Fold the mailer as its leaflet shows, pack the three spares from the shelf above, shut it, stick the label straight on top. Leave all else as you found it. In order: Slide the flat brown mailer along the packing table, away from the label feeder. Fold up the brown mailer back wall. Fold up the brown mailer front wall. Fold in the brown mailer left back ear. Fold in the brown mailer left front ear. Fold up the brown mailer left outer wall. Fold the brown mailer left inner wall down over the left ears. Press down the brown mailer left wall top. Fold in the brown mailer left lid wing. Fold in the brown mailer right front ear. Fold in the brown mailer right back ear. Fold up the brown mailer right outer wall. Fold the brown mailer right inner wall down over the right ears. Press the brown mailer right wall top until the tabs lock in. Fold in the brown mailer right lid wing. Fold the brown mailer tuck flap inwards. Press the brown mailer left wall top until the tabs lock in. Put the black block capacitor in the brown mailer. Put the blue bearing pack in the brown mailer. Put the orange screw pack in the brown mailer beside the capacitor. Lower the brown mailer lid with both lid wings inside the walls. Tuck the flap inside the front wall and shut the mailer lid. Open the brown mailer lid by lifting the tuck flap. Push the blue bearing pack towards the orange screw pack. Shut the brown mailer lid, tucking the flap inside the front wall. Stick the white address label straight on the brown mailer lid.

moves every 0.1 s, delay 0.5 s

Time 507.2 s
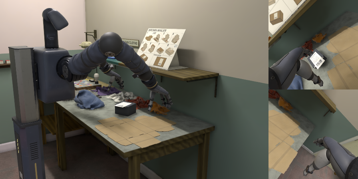C514 R535610591500600500579500562096t515488623i521606624m504606625r487607622l472604602e480523516 L472612701500600500421500438096t515512623i521394624m504394625r487393622l472396602e391583735

hold
R500497500 L500498500
R500491500e500492500 L500492500e500492500
R500484500e501484500 L500483500e500483500
R499478500e500478500 L500477500e500478500
R499473500e498474501 L499473500e501476500
R500474500e498475501 L499474500e501477500
R500479500e500479500 L500479500e500479500
R500480500e500479500 L500480500e500479500
R500480500e500480500 L500480500e500479500
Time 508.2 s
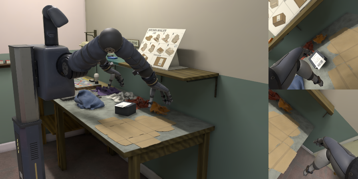C514 R535604591500600500579500562096t515488623i521606624m504606625r487607622l472604602e480516516 L473605701500600500421500438096t515512623i521394624m504394625r487393622l472396602e391577735

R500480500e500481500 L500480500e500480500
R500482500e501483499 L500483500e499482500
R500488500e503487499 L500488500e498485499
R500496500
hold
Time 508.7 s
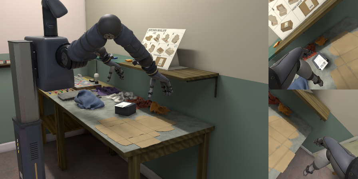C514 R535591591500600500579500562096t515488623i521606624m504606625r487607622l472604602e479504516 L473593701500600500421500438096t515512623i521394624m504394625r487393622l472396602e392565735

hold
hold
hold
L499499500 B500500498
B498500487
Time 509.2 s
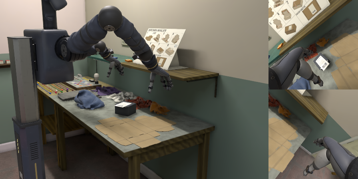C514 R535586591500600500579500562096t515488623i521606624m504606625r487607622l472604602e480499516 L473588701500600500421500438096t515512623i521394624m504394625r487393622l472396602e391559735

B496500469
R499499497 L501499498 B493500451
B492500442
B492500440
R499500499 B493500447
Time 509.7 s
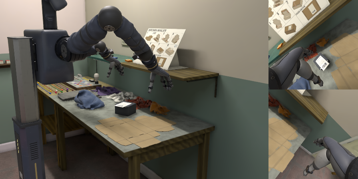C514 R535586590500600500579500561096t515488623i521606624m504606625r487607622l472604602e479498514 L473588700500600500421500439096t515512623i521394624m504394625r487393622l472396602e392559735

B494500461
R501500503 B497500480
hold
R501500503 L500501502
hold
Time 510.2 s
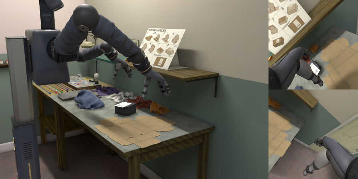C514 R523586554500600500591500542096t515488623i521606624m504606625r487607622l472604602e455498495 L488587675500600500409500458096t515512623i521394624m504394625r487393622l472396602e415559728

L499500500
hold
hold
hold
hold
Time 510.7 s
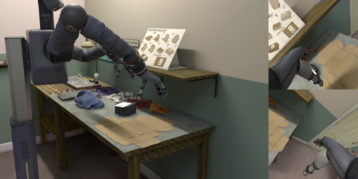C514 R522586552500600500591500540096t515488623i521606624m504606625r487607622l472604602e451498492 L489588674500600500409500460096t515512623i521394624m504394625r487393622l472396602e418559726

R488518516499498501500t500505501i500496501m500495500r500495500l500497502 L486521494500498501500t500495501i500504501m500505500r500505500l500503502
R476534530499497502500t500506501i500493501m500499500r500494500l500496502 L473539488499497502500t500489501i500512501m500512500r500512500l500509505
R476534530500497501500t500512503i500493502m500495500r500493500l500495503 L473540488499497501500t500489501i500512501m500512500r500512500
R482525524500498500500t500504500i500497500r500498500l500499501 L479531491499497501500t500487500i500512500m500512500r500512500l501509504
R484522521499498501500t500503500i500497500m500495500r500496500l500499500 L481527492t500488500i500511500m500512500r500512500l501510503
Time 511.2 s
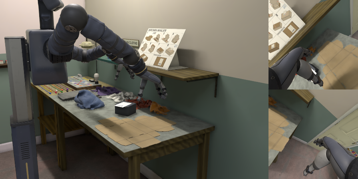C514 R522586552500600500591500540096t515488623i521606624m504606625r487607622l472604602e451498492 L489588674500600500409500459096t515512623i521394624m504394625r487393622l472396602e418559726

R484524520m500495500l500497501e496585493 L480528492499498501500t500488500i500511500m500512500r500512500l501509502e491512497
R482528522500498501500t500504500m500498500r500497500e491592501 L478532490499497502500t500488500i500511500m500512500r500512500l500508501
R479530528500497501500t500500499m500499500e495581512 L475536489499497502500i500503500m500501500r500505500l500505500
R475535532499497501500t500506501i500497500m500498500e497570520 L472541488499497502500t500497500i500503500m500503500r500503500l500505500
R473538537499497501500t500498500i500499500 L469546488499496502500t500497500i500503500m500502500r500502500l500504500
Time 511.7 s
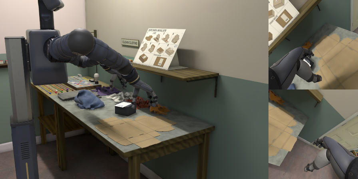C514 R512601566497600499589503545087t515497625i521598626m504601625r488600622l472599605e457526487 L476606668498600498411497455070t515496624i521411626m504410625r488410622l473408608e412570725

R471540538499496502500 L468549487499496502500t501483497i500512499m500508499
R471541537499496502500i500502500 L469550486499496502500t499500500i500501500m500501500
R472542536499496502500 L477553489499496502500t500503500i500499500m500501500e484520489
R473543535499497502500 L488556494499496502500e489516489
R480549527499497501500 L495541498
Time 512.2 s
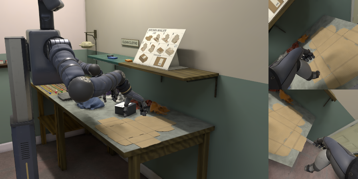C514 R500619581495600497587505548080t515501625i521594626m504597625r488597622l473594607e454569494 L462627662495600496414493450050t515485624i521421626m504420625r488420622l473418609e404581723

R489555516499496501500 L498517500t500501500
R495541505 L500502500
R499517500 L500499500500499500500
R500503499
hold
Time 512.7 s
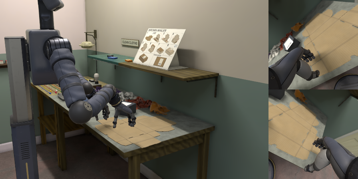C514 R486643600492600495584509554084t515498625i521596626m504596625r488597622l473594607e448593511 L452654658491599494418490444046t515484624i521423625m504423625r488422622l473419609e396591717

L500500500
R500506499 L500507498
R500516498500499500500 L500516497
R500518498 L500517497
R501512499 L500512499
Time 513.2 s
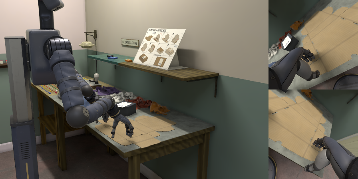C514 R485654601492599494582510556084t515498625i521596626m504596625r488597622l473594607e445596513 L452654658492599494418490443046t515484624i521423625m504423625r488422622l473419609e396591717

R500508500 L500509500
R500507500 L500508500
R499507500500500501500
L498507499i501497500m500499500
hold
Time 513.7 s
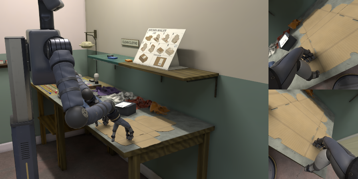C514 R485660601492599494582510557084t515498625i521596626m504596625r488597622l473594607e444597513 L452660657491599494418490443046t515484624i521423625m504423625r488422622l473419609e395593714

Rm501502501 Li501497501m500499501
R499506499 Lm500499501
R493506490 L493507491i501497501m500498501e502503496
R484507478498501503500i501500499m501503501 L486507479i501496501e503508490
R479507468498502503500 L481508469499502503500m500500501
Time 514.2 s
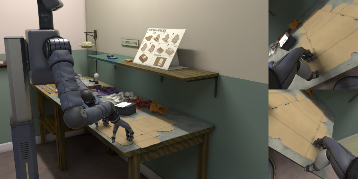C514 R485660601493600495582508557082t515498625i521596626m504595625r488597622l473594607e443597514 L452661657494600495418492443046t515484624i521424624m504423624r488422622l473419609e395594714

R477507463498502503500m500496502 L480508466499503503500
R477506463498502503500m500494502e490476472 L481507467499503503500i501499501m500503501
R478506466498502503500i500499501m499493502 L481507469
R484506477m499492502 L485507478m500503501
R492506489i499499501m499491501
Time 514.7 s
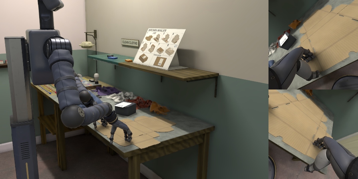C514 R480661594494600496583508556087t515498625i521597625m505602625r488597622l473594607e439593507 L448661650494600495418492444048t515484624i521421625m504419625r488422622l473419609e396597710

Rm500490501 Lm500503501
R498506497m500490501 L498507500i500497500
Rm500490501 L498506500499501503500m500503501
R496498504499500502500m500489500 L498493504500506501500
R493488513499500500500m500489500 L499474509502514498500i500496500m500503501e505484523
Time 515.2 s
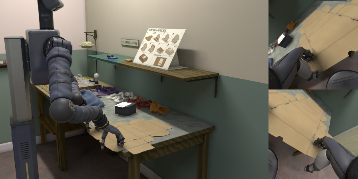C514 R472660581494600496584507554086t515498625i521596625m504600625r488597622l473594607e435583496 L441661638494600495416492446047t515484624i521423626m504421625r488422622l473420609e396602702

R491485530501500498500i500502500l500503499 L507463521503518495500i500499500m500501500e506472535
R487492545502500498500m500504500 L513467535504519494500i500501499m500499499e501464544
R485499553502499497500m500506500 L516473542504519494500i500502500m500498499e493459547
R485500554502499497500m500506500 L518475543504519494500e487456545
R486501551502499497500 L519479542503519493500e482454540
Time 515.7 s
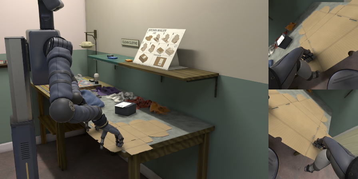C514 R471659583494600496584507554080t515498625i521595626m504590626r488597622l473594607e434585497 L441656639495600498411494454047t515484624i521421626m504424626r488422622l473420609e396599707

R487503547502499496500 L520484539502519493500e478455535
R490508533m500501500 L520492534500521493500e476461527
R495514515501500499500 L519500529497522492500e476468520
R498512502504500495500 L519505525495523491500
R497505497508500488500 L520506523495523492500
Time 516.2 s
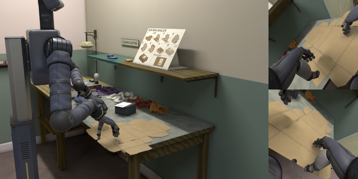C514 R464657610499600500583501555083t515498625i521596626m504595626r488597622l472597606e428603517 L450641661507600505401508489047t515484624i521422626m504422625r488422622l473420609e393577730

R495501496510500485500 L519508521496523492500
R494501496511500484500e475493486 L519509520495523491500
R495502496511500483500e474493489 L518511519494523490500
R495502496511500483500e473494492 L516514518492521489500
R495503496511500483500e477495496 L512518515490519488500
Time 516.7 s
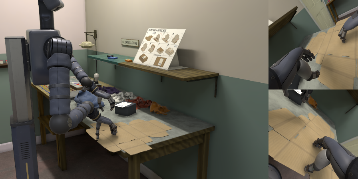C514 R461661619510599506582488555084t515497625i521596626m504596626r488597622l472597606e421607523 L462640676522597494407523528047t515484624i521422626m504422625r488422622l473420609e382561740

R495503496511500483500e486497498 L508521512489517487500
R495503496511500483500e497499500 L505515508491511490500
R496504497511500483500 L502506503496505495500
R497504497512500483500
R497503497512500483500
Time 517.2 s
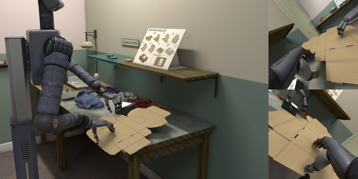C514 R460661618539589524574454550084t515497625i521596626m504596626r488597622l472597606e408604518 L471647685534590471431544558047t515484624i521422626m504422625r488422622l473420609e378571736

R498502498508499488500t499501500
R500501500504499494500
hold
Rt500502500
R501500500500501500500t500503500 L501500499
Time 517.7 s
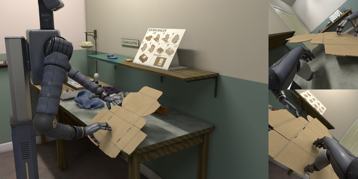C514 R458661617563566540555425537084t515497624i521596626m504596626r488597622l472597606e410605520 L472650687538584461442555561047t515484624i521422626m504422625r488422622l473420609e379579731

L508501489497502501500
R501500500 L519503476494504501500
L527504469492506500500
L531504468491506500500
R505501502496500506500t500503500 L532503470491506500500
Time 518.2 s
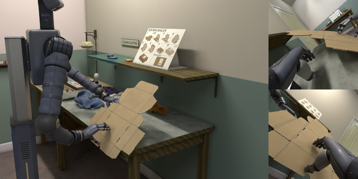C514 R458661617566562543551421535085t515496624i521596626m504596626r488597622l472597606e411606521 L473650687538584461442555560047t515484624i521422626m504422625r488422622l473420609e379579731

R508502505491500513500 L533502472492506500500
R509503505489500517500 L524501481495504500500
R509504505488500519500t500503501 L510501492
R508504505487500519500
R509506505487500519500t500503501e499504507 L500500501499500500500
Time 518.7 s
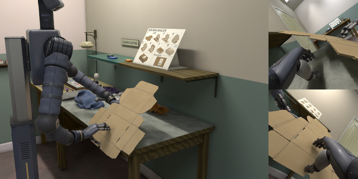C514 R458661617564565541554424537084t515497624i521596626m504596626r488597622l472597606e411606521 L486652671533577445448563557047t515484624i521422626m504422625r488422622l473420609e396587721

R509509505488500520500i500500499m501501501e516507507 L502500501
R509511504487500521500i501500499e528509509 L503500500i499500499
R507514503486499521500t501505501m502502502e534510512 L498499496506502503500
R505515503486499521500 L491496490514504505500
R503514502489499516500t500506501 L486495487519506506500i500498500
